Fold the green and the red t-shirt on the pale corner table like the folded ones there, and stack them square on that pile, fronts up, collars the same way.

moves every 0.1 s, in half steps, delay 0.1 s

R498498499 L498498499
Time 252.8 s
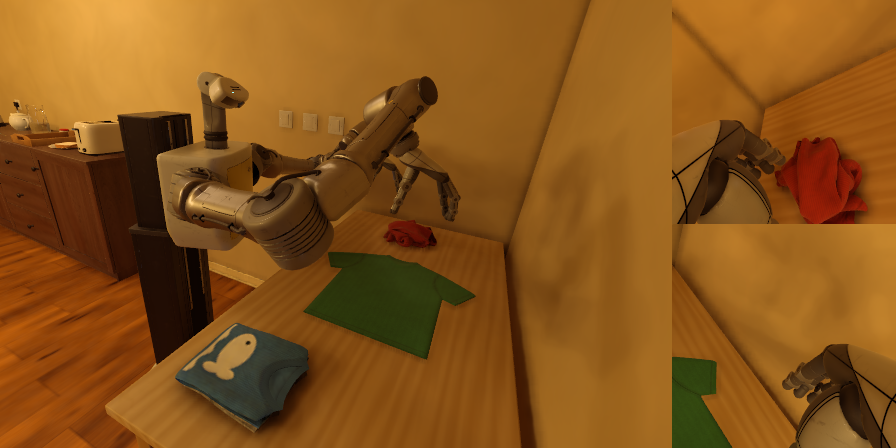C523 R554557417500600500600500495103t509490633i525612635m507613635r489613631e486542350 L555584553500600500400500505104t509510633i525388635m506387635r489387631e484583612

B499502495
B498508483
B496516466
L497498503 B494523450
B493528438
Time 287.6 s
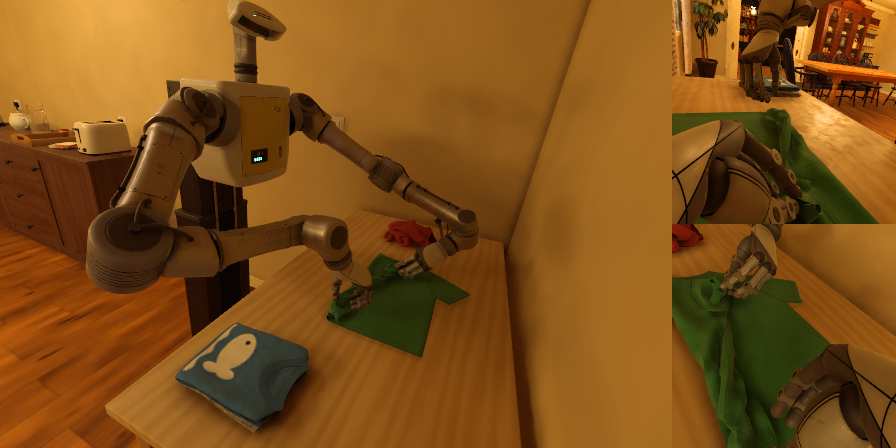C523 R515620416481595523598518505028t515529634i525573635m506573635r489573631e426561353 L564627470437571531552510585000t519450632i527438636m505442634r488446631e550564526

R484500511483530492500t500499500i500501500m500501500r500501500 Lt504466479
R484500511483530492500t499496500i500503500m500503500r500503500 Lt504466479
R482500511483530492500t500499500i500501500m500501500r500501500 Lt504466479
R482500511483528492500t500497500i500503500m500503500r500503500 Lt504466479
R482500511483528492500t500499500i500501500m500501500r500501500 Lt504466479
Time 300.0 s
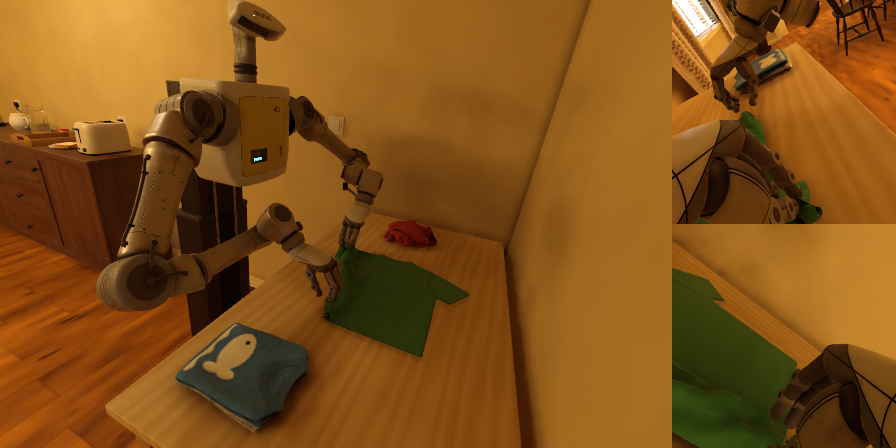C523 R503622422519598491588479458024t515530634i525571635m506571635r489572631e414586370 L516619493489599504528499596000t519450631i527438636m505442634r488446631e524572601

R498494499501500504500t499495500i500504500m500505500r500505500 L469534515495494489500t504467480
R498496499501500504500t499493500i500507500m500507500r500507500e511494493 L472530512495494491500t504467479i493527487
R498496499t498490500i500510500m500510500r500510500e509494493 L481518507t504467479
Rt498489500i500511500m500511500r500511500e505496496 Lt504467479
Rt498490500i500509500m500509500r500509500 Lt504467479
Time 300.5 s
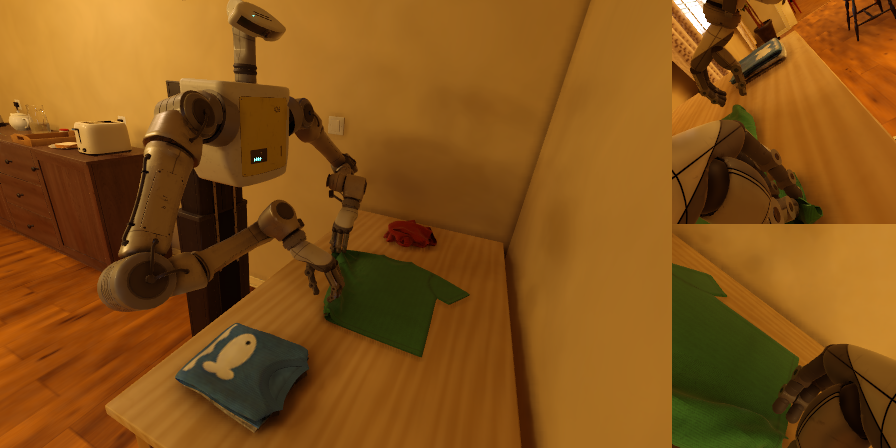C523 R502621422516598492589483457043t514521634i525581636m506581635r488581632e416585369 L511626495496600501524500597000t519450631i527438636m505442634r488446631e514577605

Ri500506500m500506500 Lt504467479
Lt504467479
Lt504467479
L500500500t504467479
L502502499t504467479
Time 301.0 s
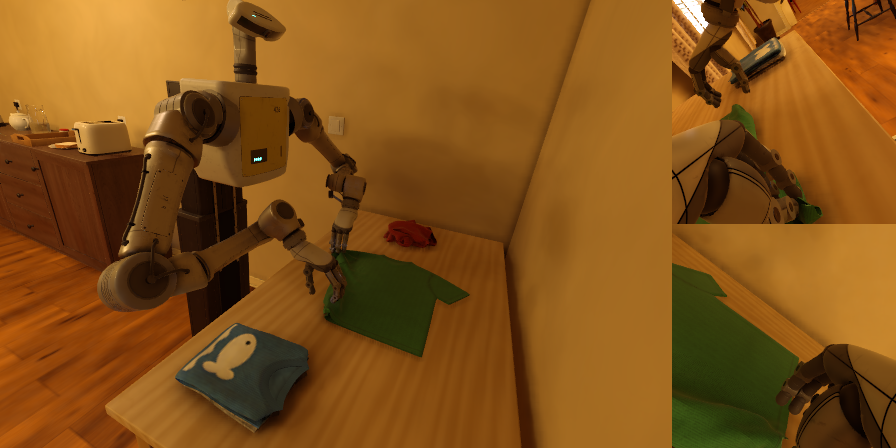C523 R502621422516598492589483457058t512513634i525588636m507588635r488588632e416585369 L511626495496600501524500597000t519450631i527438636m505442634r488446631e515577605

Lt504467479
Lt504467479
Lt504467479
Lt504467479
R492500500500498508500 Lt504467479
R484500500500494521500 Lt504467479
R480500501498492530500 Lt504467479
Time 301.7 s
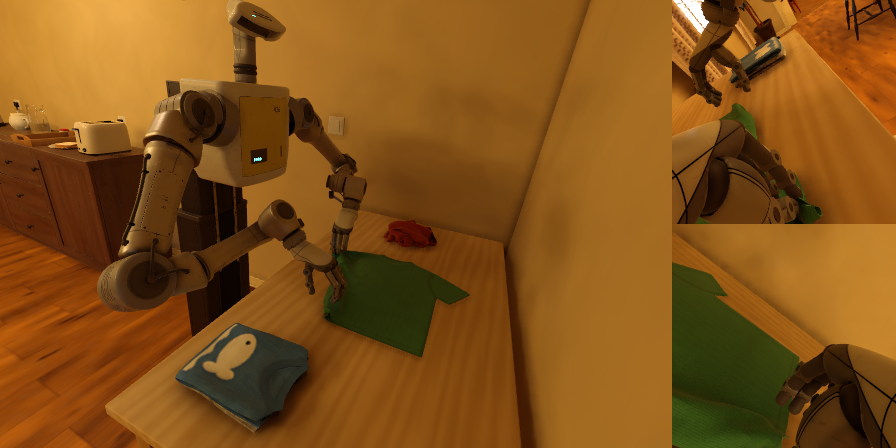C523 R501621422512599493590486458059t512513634i525588636m507588635r488588632e417585368 L511627495496600501524500597000t519450631i527438636m505442634r488446631e515577605

R480502503498490532500 Lt504467479
R482506503498490532500 Lt504467479
R484508502498490532500 Lt504467479
R490508501500492531500e542484495 Lt504467479
R496508501500492531500 Lt504467479
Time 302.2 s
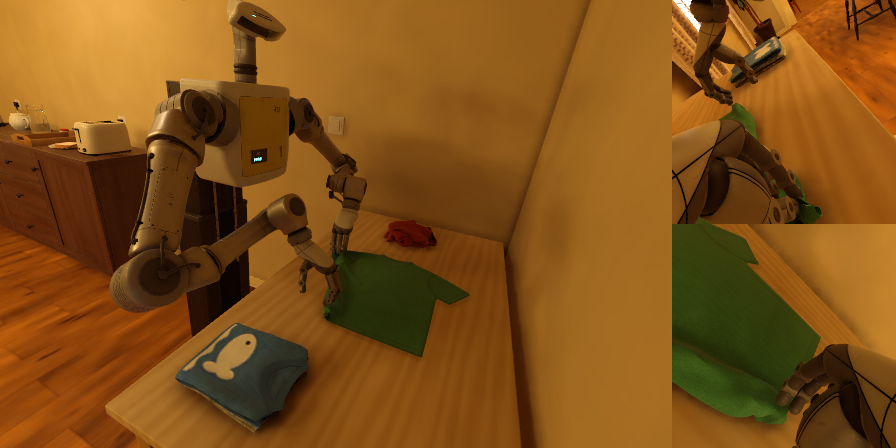C523 R496623422485598492593512466059t512513634i525588636m507588635r488588632e426582367 L511627495496600501524500597000t519450631i527438636m505442634r488446631e515577605

R498512501500494523500 Lt504467479
R498516501499496511500 Lt504467479
R496520501 Lt504467479
R496524501 Lt504467479
R498522501 Lt504467479
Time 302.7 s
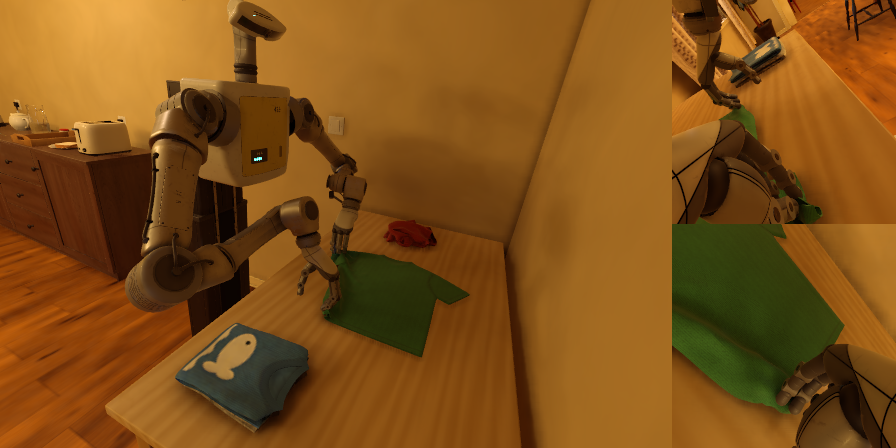C523 R495627422472596491592524469059t512513634i525588636m507588635r488588632e429582367 L511627495496600501524500597000t519450631i527438636m505442634r488446631e515577605

R500516500 Lt504467479
R498510501 Lt504467479
R496504501 Lt504467479
R492504500 Lt504467479
R487504499 Lt504467479
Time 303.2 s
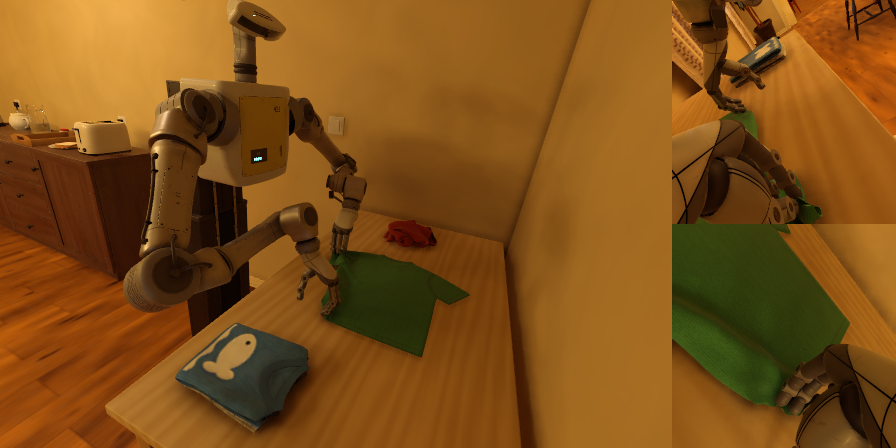C523 R495630422473596491592523469058t512513634i525587635m507588635r488588632e427582368 L511627495496600501524500597000t519450631i527438636m505442634r488446631e515577605

R485502500i500501500 Lt504467479
R484502500 Lt504467479
R482502501i500501500 Lt504467479
R479500500 Lt504467479
R475500501 Lt504467479
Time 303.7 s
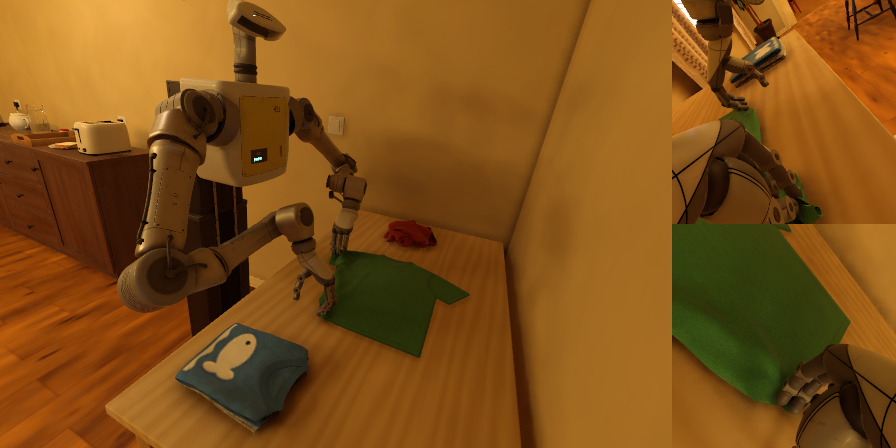C523 R492630423473596491592523469059t512513634i525589635m507588635r488588632e424583367 L511627495496600501524500597000t519450631i527438636m505442634r488446631e515577605

R473502501 Lt504467479
R471502502 Lt504467479
R471500500e483494492 Lt504467479
R469502500i500499500 Lt504467479
R469502500 Lt504467479
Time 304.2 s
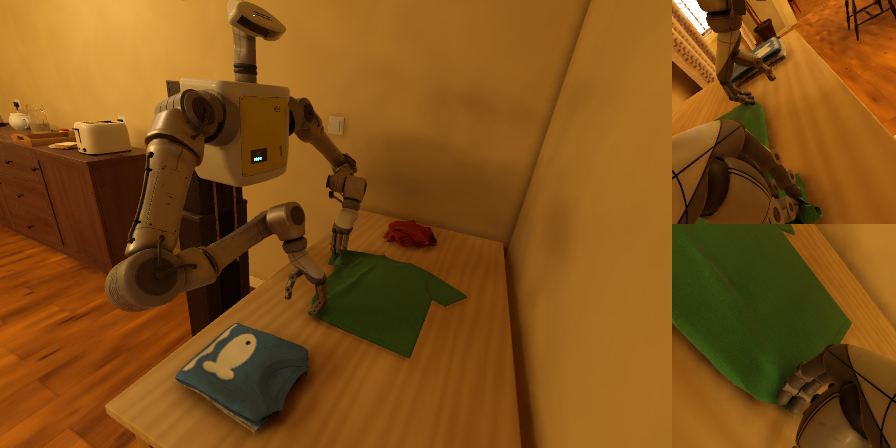C523 R486630423473596491592523469060t512513634i525589635m507588635r488588632e419582366 L511627495496600501524500597000t519450631i527438636m505442634r488446631e515577605

R475500501 Lt504467479
Ri500498500 Lt504467479
Lt504467479
Lt504467479
Ri500499501 Lt504467479
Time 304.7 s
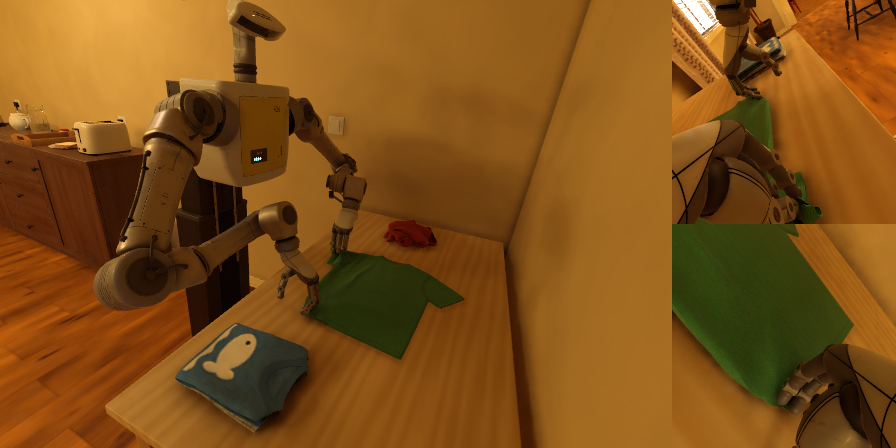C523 R482630423473596491592523469059t512513634i525588635m507588635r488588632e417582366 L511627495496600501524500597000t519450631i527438636m505442634r488446631e515577605

Lt504467479
Lt504467479
R498494501502496499500i500499500 Lt504467479
R500486500506492498500 Lt504467479
R501480498505488496500 Lt504467479
R503478497505486496500i500500499e483488490 Lt504467479
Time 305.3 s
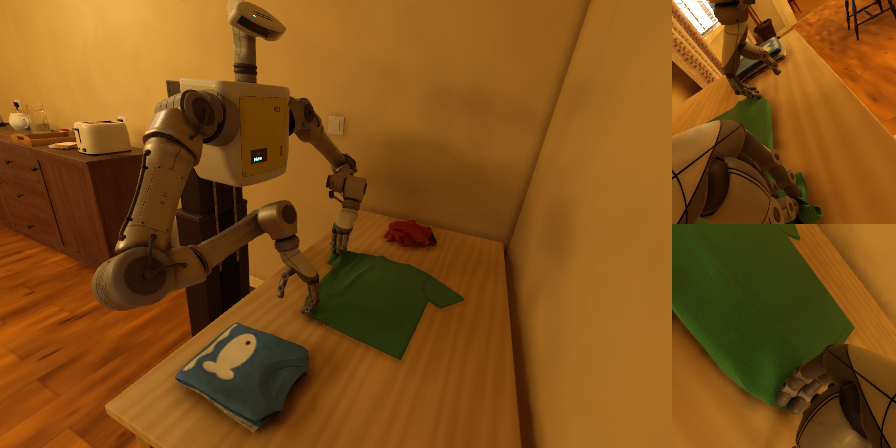C523 R482629423474596492593523473059t512513634i525587636m507588635r488588632e416580364 L511627495496600501524500597000t519450631i527438636m505442634r488446631e515577605

R505478503507486496500i500501499e455530525 Lt504467479
R505482503507486496500t500501500i500501500e422576571 Lt504467479
R501488498507482494500e411588597 Lt504467479
R499492496505476495500e417580606 Lt504467479
R501492496505472495500e435572611 Lt504467479
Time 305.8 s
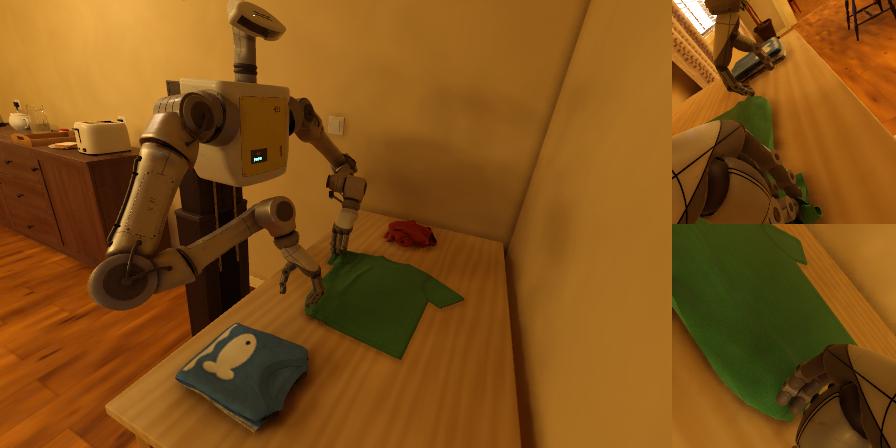C523 R484624423478597494597521489058t512513634i525588636m507588635r488588632e400594380 L511627495496600501524500597000t519450631i527438636m505442634r488446631e515577605

R503492497504470493500i500499500e451566615 Lt504467479
R505494496504468493500m500499500e468556608 Lt504467479
R503494497502468493500r500499500e483542596 Lt504467479
R503494497502470493500t500503500i500498500e494530574 L498498501t504467479
R505492496505470495500t500501500i500499500e502516543 Lt504467479
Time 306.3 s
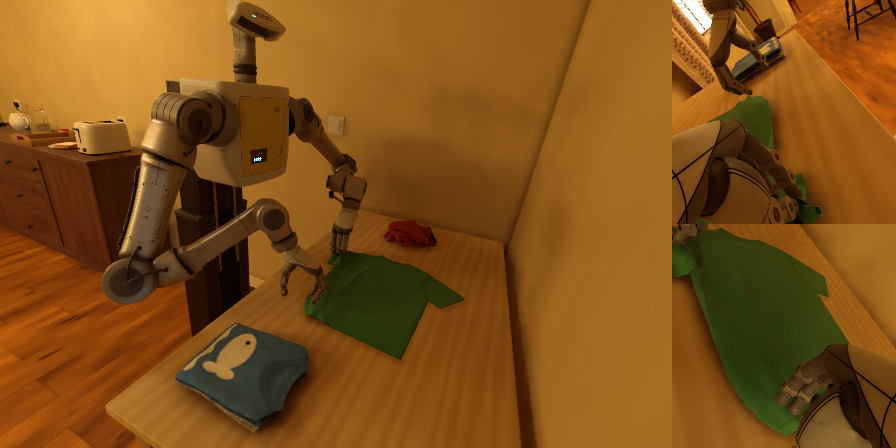C523 R485623422485599494597516516058t512514634i525587636m507588635r488588632e392607406 L511627495496600501524500597000t519450631i527438636m505442634r488446631e515577605

R505492496505468495500i500500499e504502507 Lt504467479
R505494496505468495500i500500499m500499500e502492477 Lt504467479
R505496496505470495500 Lt504467479
R505494495505470495500r500499500 Lt504467479
R505494496507470494500t500501500i500500501 Lt504467479
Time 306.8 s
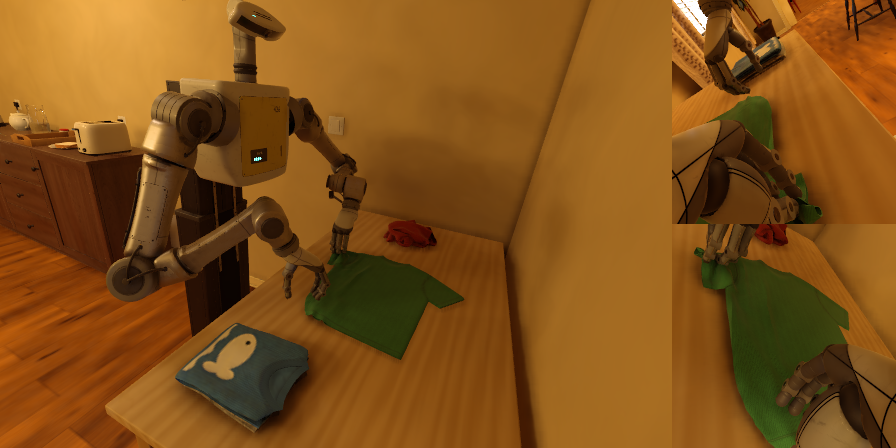C523 R487622421492600495590510543055t513515634i525586635m506587635r488588632e393605401 L511627495496600501524500597000t519450631i527438636m505442634r488446631e515577605

R507496494507470494500 Lt504467479
R507496494507468494500 Lt504467479
R507496496505468495500 Lt504467479
R507498496505470495500i500499500m500499500 Lt504467479
R509498495507470494500 Lt504467479
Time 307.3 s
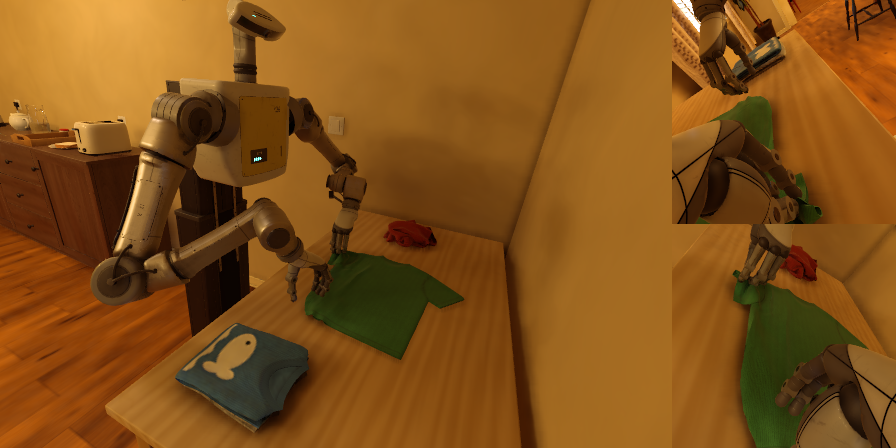C523 R490621420497600498574503567055t513515634i525587636m506587635r488587632e394600391 L511627495496600501524500597000t519450631i527438636m505442634r488446631e515577605

R505498496505478496500 Lt504467479
Lt504467479
Lt504467479
Lt504467479
Lt504467479
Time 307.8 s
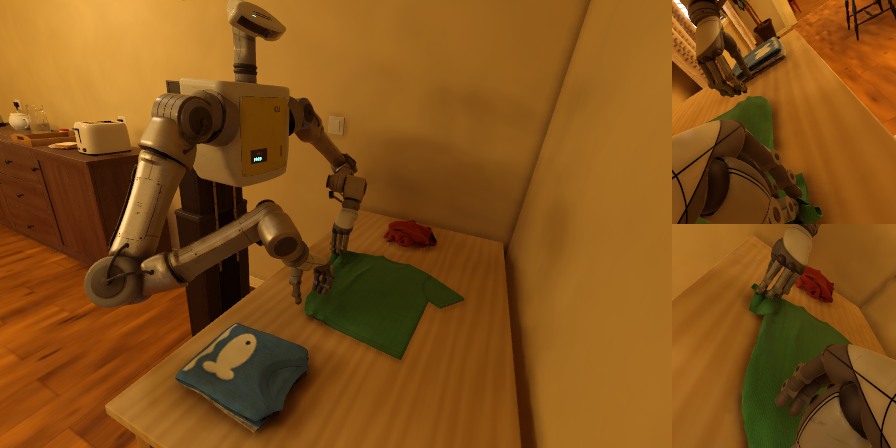C523 R491621419500600500566500575054t513515634i525586636m506586635r488587632e396598387 L511627495496600501524500597000t519450631i527438636m505442634r488446631e515577605

L503492497502500501500t504467479
L509482493504502505500t504467479
L512476492504504507500t504467479
L514474492503504510500t504467479
L516474489503504510500t504467479
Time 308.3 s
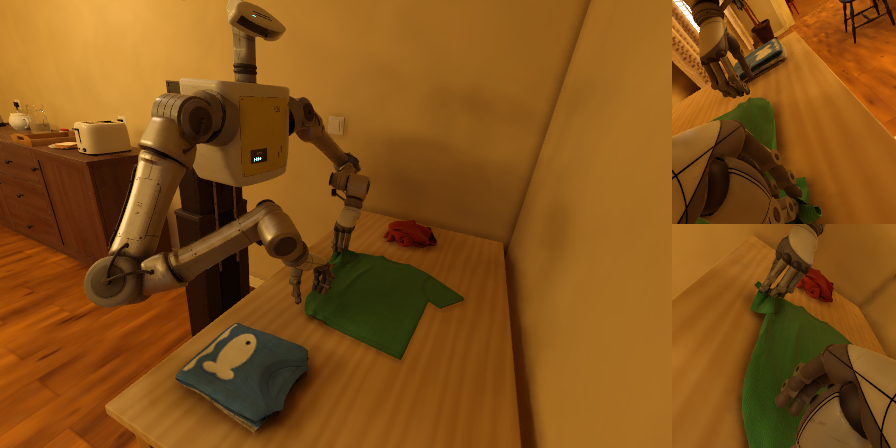C523 R491621419500600500566500575054t513515634i525586636m506586635r488587632e396598387 L513623494493600504526498596000t519450631i527438636m505442634r488446631e521574602

L516476489503504510500t504467479
L518480489505504509500t504467479
L518482491505504509500t504467479
L520482488505504509500t504467479
L522482488503504510500t504467479
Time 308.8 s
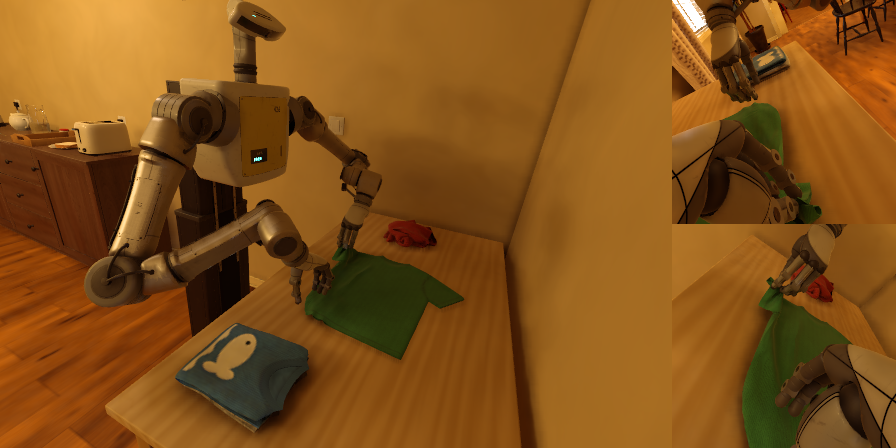C523 R491621419500600500566500575054t513515634i525586636m506586635r488587632e396598387 L517618491485598508530497595000t519450631i527438636m505442634r488446631e530569597

L523482485503506512500t504467479
L523484487503506512500t504467479
L525486485503506512500t504467479
L525488485503506512500t504467479
L527488484503506512500t504467479
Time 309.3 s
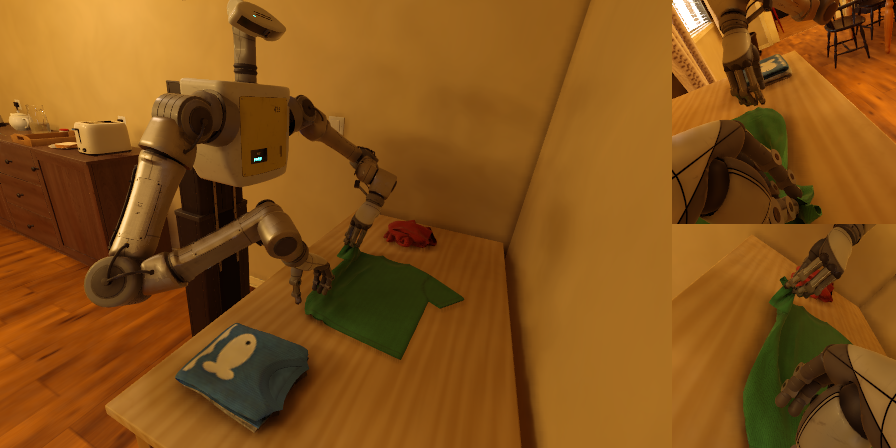C523 R491621419500600500566500575054t513515634i525586636m506586635r488587632e395598387 L523614488475596512535498594000t519450631i527438636m505442634r488446631e538565590

L529490486503504512500t504467479
L522492488502504508500t504467479
Lt504467479
Lt504467479
L497498503t504467479
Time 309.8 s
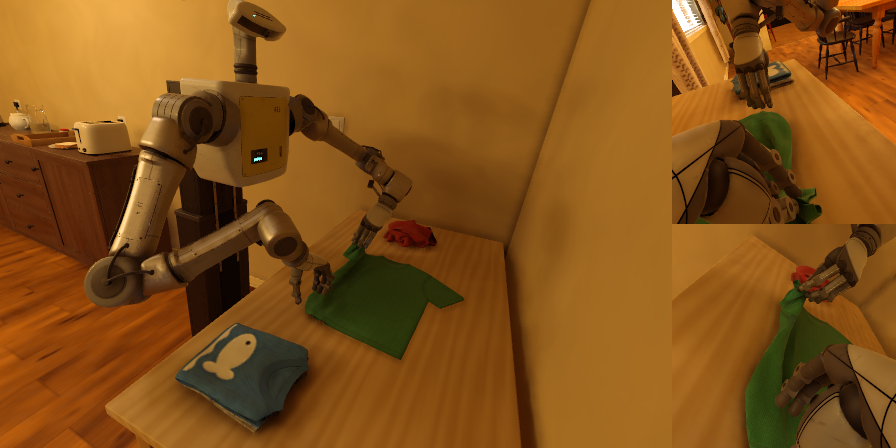C523 R491621419500600500566500575054t513515634i525586636m506586635r488587632e395598387 L528613485469594515538498592000t519450631i527438636m505442634r488446631e541564586

Lt504467479
Lt504467479
Lt504467479
R498500499501500498500 Lt504467479
R496500493505498496500e489500505 Lt504467479
R494502487509496493500e482496503 Lt504467479
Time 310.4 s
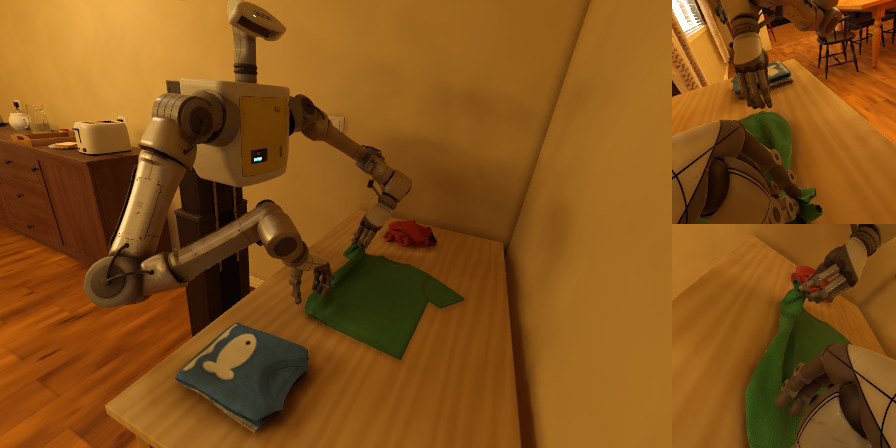C523 R491621419500600501566499575054t513515634i525586636m506586635r488587632e394598388 L528613485469594515538498592000t519450631i527438636m505442634r488446631e541564586

R494502485512494490500e477492498 Lt504467479
R493504481514494490500e474490495 Lt504467479
R492504477516494489500e473490493 Lt504467479
R492504477517494487500 Lt504467479
R490504478517494487500 Lt504467479
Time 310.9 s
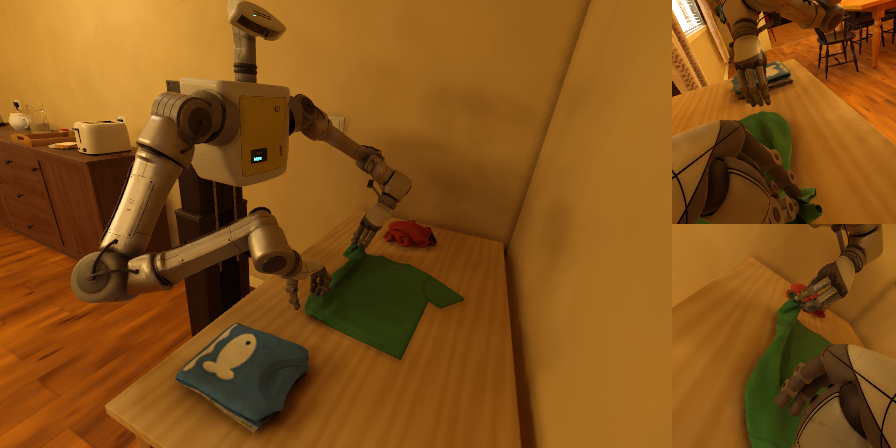C523 R490622415508599513561485578054t513515634i525586636m506586635r488587632e387596387 L528613485469594515538498592000t519450631i527438636m505442634r488446631e541564586

R491504475517494487500 Lt504467479
R491506475517492487500 Lt504467479
R491506475519492486500 Lt504467479
R492506477520494488500 Lt504467479
R492506479518494489500 Lt504467479
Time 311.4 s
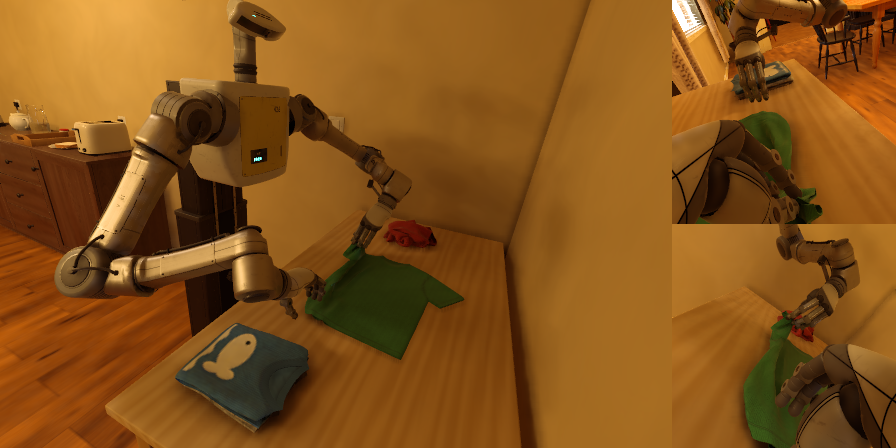C523 R488623409519594530553465577054t513515634i525586636m506586635r488587632e382594386 L528613485469594515538498592000t519450631i527438636m505442634r488446631e541564586

R493504481514494490500 Lt504467479
R493504481512494490500 Lt504467479
R494504485512494492500 Lt504467479
R497502488509496493500 Lt504467479
R498500494505498496500 Lt504467479
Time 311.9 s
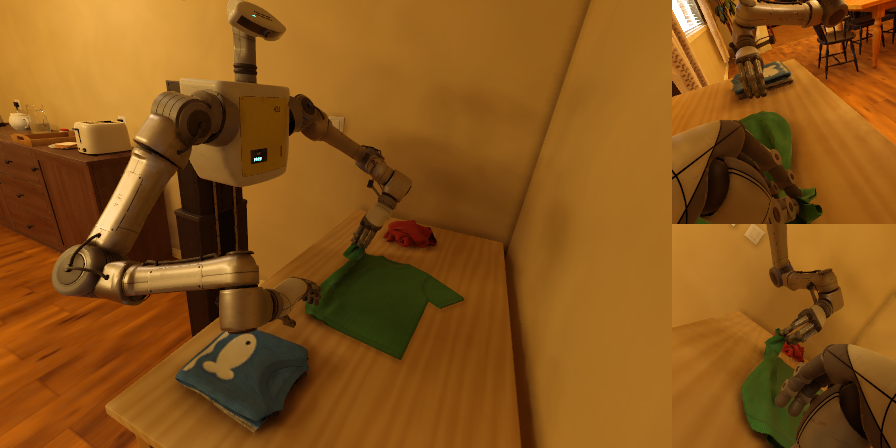C523 R487625405525587542545451574054t513515634i525586636m506586635r488587632e382594386 L528613485469594515538498592000t519450631i527438636m505442634r488446631e541564586

Lt504467479
Lt504467479
Lt504467479
R500498508496498501500 Lt504467479
R506498523490494503500 Lt504467479
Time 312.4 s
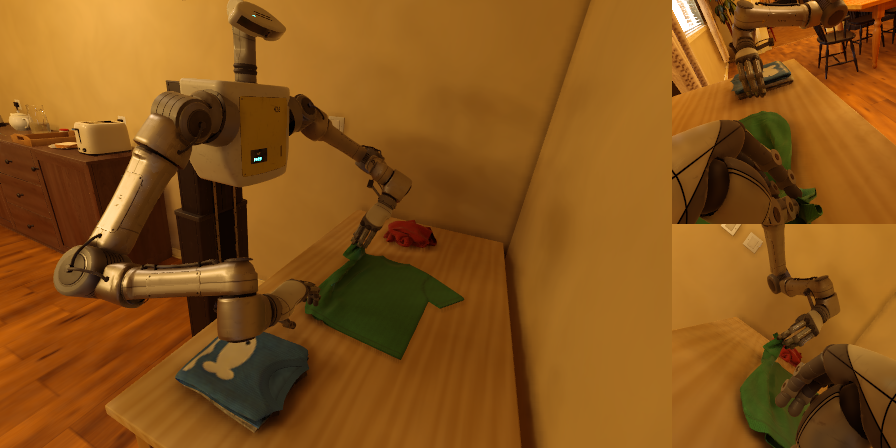C523 R487625404526586543544450574054t513515634i525586636m506586635r488587632e383594386 L528613485469594515538498592000t519450631i527438636m505442634r488446631e541564586

R512498536485488506500 Lt504467479
R514498542483486507500 Lt504467479
R515496539483486507500i500501500m500501500 Lt504467479
R513496538483486507500 Lt504467479
R512496536483484507500t500499500r500501500 Lt504467479
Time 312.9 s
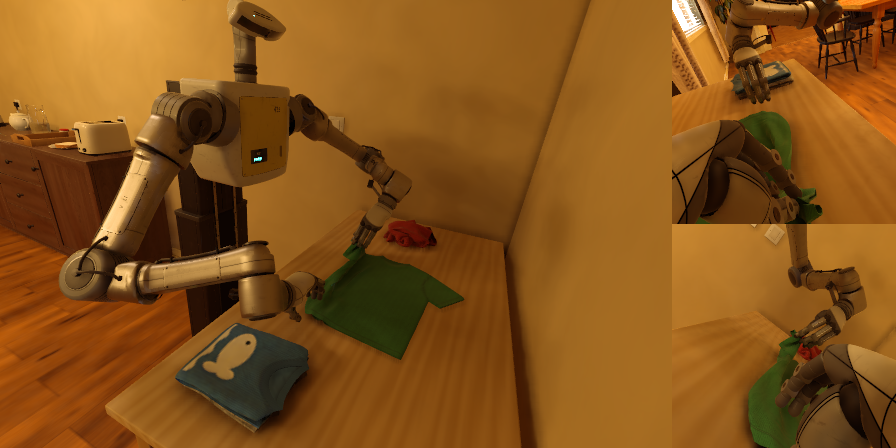C523 R490625413517593534539462584054t513515634i525586636m506586635r488587632e390594383 L528613485469594515538498592000t519450631i527438636m505442634r488446631e541564586

R510498535483484507500 Lt504467479
R510498530483486505500 Lt504467479
R508498529483486505500 Lt504467479
R507498525485486506500m500501500e545504496 Lt504467479
R506498521485486506500 Lt504467479
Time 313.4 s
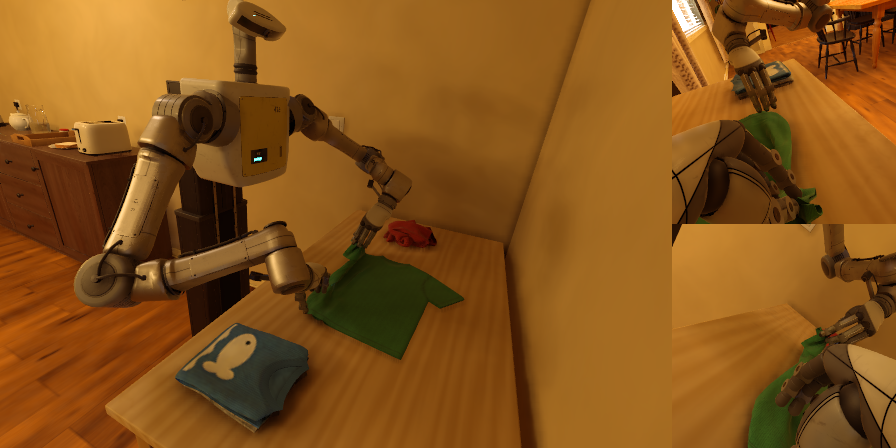C523 R493625420508598521528478593055t513515634i525587636m506587635r488588632e401594380 L528613485469594515538498592000t519450631i527438636m505442634r488446631e541564586

R505502519485488506500 Lt504467479
R505506517487490504500 Lt504467479
R504510515490492501500 Lt504467479
R502518514492494500500 Lt504467479
R501522512492494502500 Lt504467479
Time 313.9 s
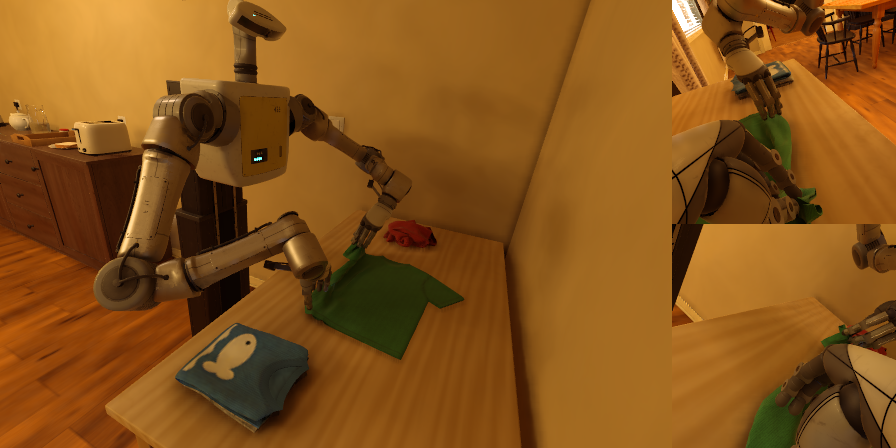C523 R494627424502599510520490597056t513515634i525587636m506587635r488588632e408594380 L528613485469594515538498592000t519450631i527438636m505442634r488446631e541564586

R501526510492494502500 Lt504467479
R500524508492494500500 Lt504467479
R500518508492494500500 Lt504467479
R500510506494494500500t500502500i500498500m500497500r500498500 Lt504467479
R499504504t501509499i500495499m500498500r500495500 Lt504467479
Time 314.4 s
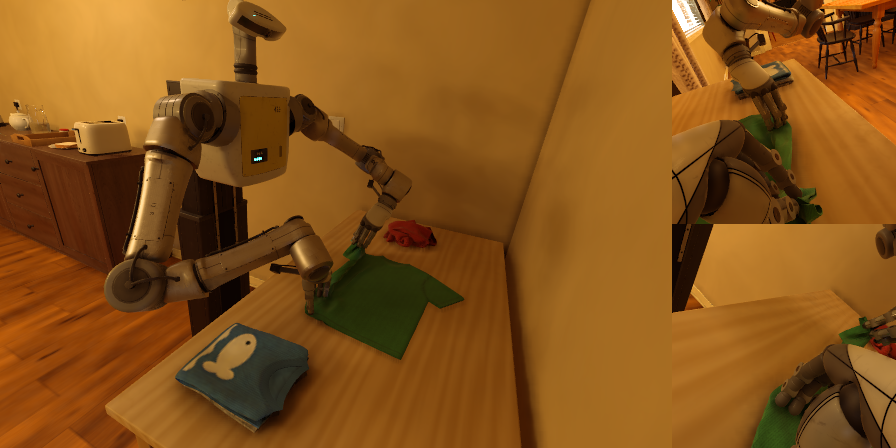C523 R495633426500600503515497599056t513514634i525587636m506587635r488588632e411595380 L528613485469594515538498592000t519450631i527438636m505442634r488446631e541564586

R499502504t501520497i499489498m500495499r500494500 Lt504467479
R499502504t503530493i499484497m500492498r500495500 Lt504467479
R499502504t502527493i499485497m500490498r500495500 Lt504467479
R499500504t501517495i499488498m500491499r500493500 Lt504467479
Rt499508498i500492499m500493500r500492500 Lt504467479
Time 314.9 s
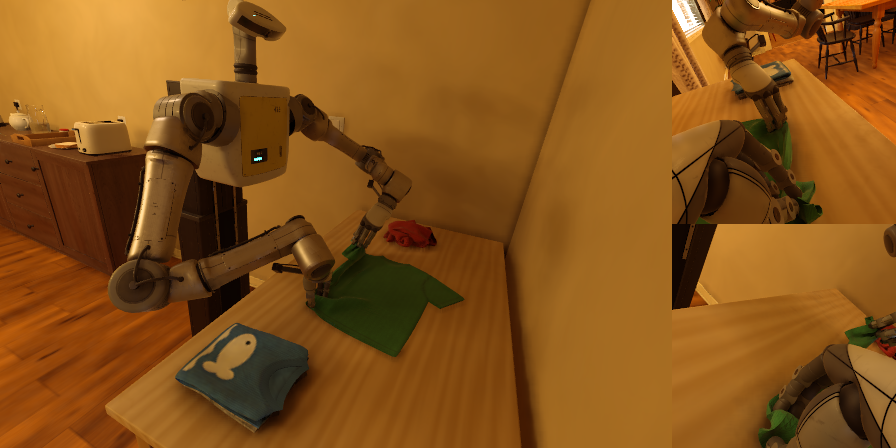C523 R495633427501600502514498599014t518543628i524570633m506577633r489580632e411596381 L528613485469594515538498592000t519450631i527438636m505442634r488446631e541564586

R499498502t498501501i500495500m500495500r500492500 Lt504467479
R499500502t498499501m500496500r500494500 Lt504467479
R499500504t498497503i500498501m500498501r500495500 Lt504467479
Rt498495503i500500501r500496500 Lt504467479
Rt498494503i500501501r500496500 Lt504467479
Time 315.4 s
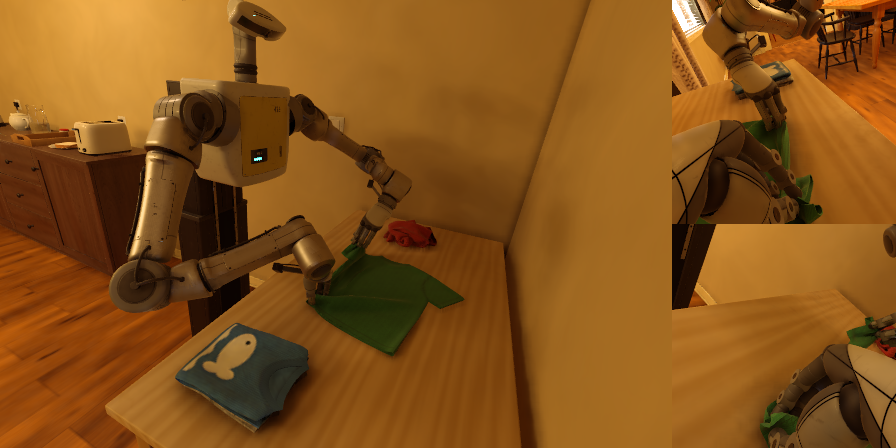C523 R495633428501600502514497599009t518543631i524565634m506570634r489570632e411596381 L528613485469594515538498592000t519450631i527438636m505442634r488446631e541564586

Rt498496502m500499501r500496500 Lt504467479
Rt499496501i501502501m500500501r500499500 Lt504467479
R498500501t499493502i501504501m500501501r500503500 Lt504467479
R499500502i501503501m500499500 Lt504467479
Rm500500501r500500499 Lt504467479
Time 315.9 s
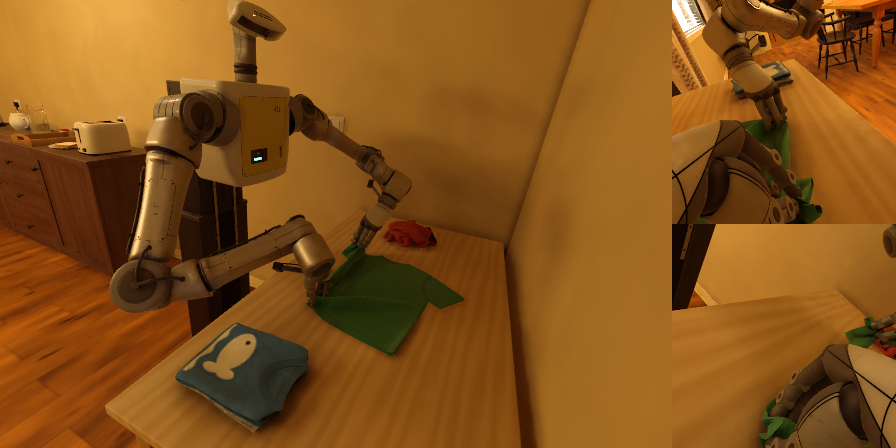C523 R495633428501600502514497599017t516536633i525569635m506570635r489569632e411596381 L528613485469594515538498592000t519450631i527438636m505442634r488446631e541564586

R499502502t500499501i500498501m500497501 Lt504467479
Rt500507498i499497499m500498499r500496500 Lt504467479
Rt502518494i499490497m500495498r500496500 Lt504467479
Rt503527490i498486495m500492497r500496500 Lt504467479
Rt502522492 Lt504467479
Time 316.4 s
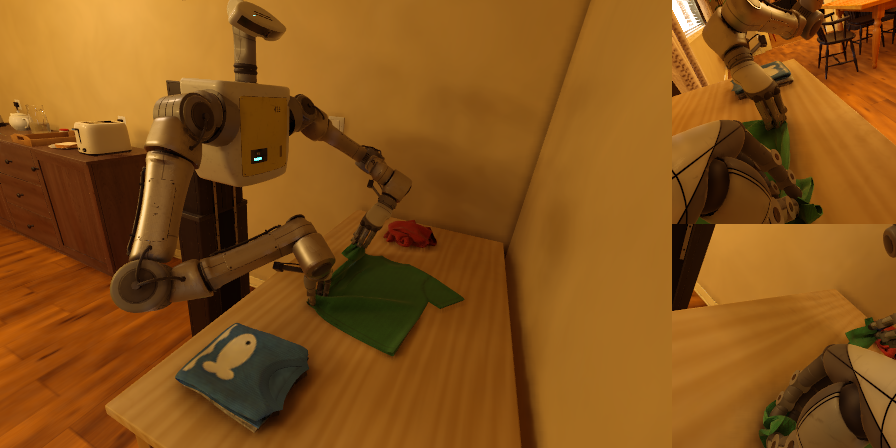C523 R495633428501600502514497599003t518545631i524564634m506566634r489564631e412596381 L528613485469594515538498592000t519450631i527438636m505442634r488446631e541564586

R499500502t501517493 Lt504467479
Rt501518492i499488496m500494498r500499500 Lt504467479
Rt501518492i499487496m500493498r500498500 Lt504467479
Rt501518492 Lt504467479
Rt501519491i498487495r500498500 Lt504467479
Rt502520491i498487495m499492497 Lt504467479
Rt502520491 Lt504467479
Rt502520491r500499500 Lt504467479
Rt502520491i498486495 Lt504467479
Rt502520491 Lt504467479
Rt502520491 Lt504467479
Rt502521491 Lt504467479
Rt502521491r500499500 Lt504467479
Rt502521491 Lt504467479
Rt502521491 Lt504467479
